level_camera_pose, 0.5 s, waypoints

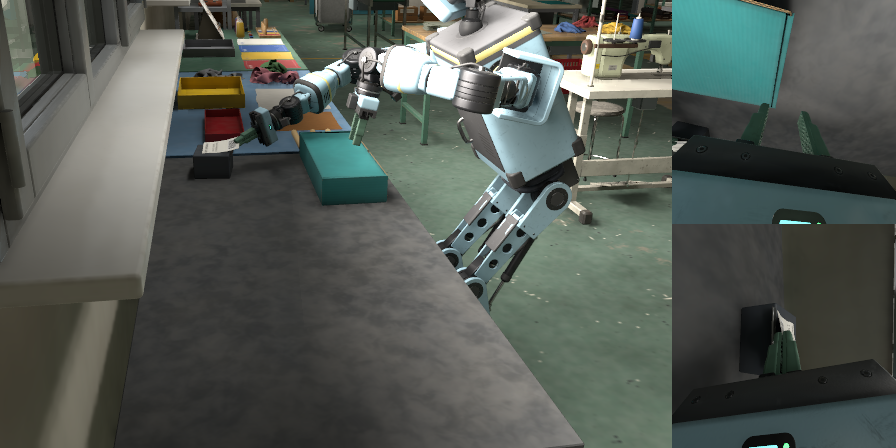R -290 610 2051, -75 34 -57, -26 -94 -22, 0. L 60 515 1781, -23 97 -5, 16 -1 -99, 42. Base. Camera 710, 1 40 92, 100 -2 0
R427653763425534443474406478000 L515629695477597495516499401042 B500500500

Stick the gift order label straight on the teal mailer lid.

R427650763425535443473406478000
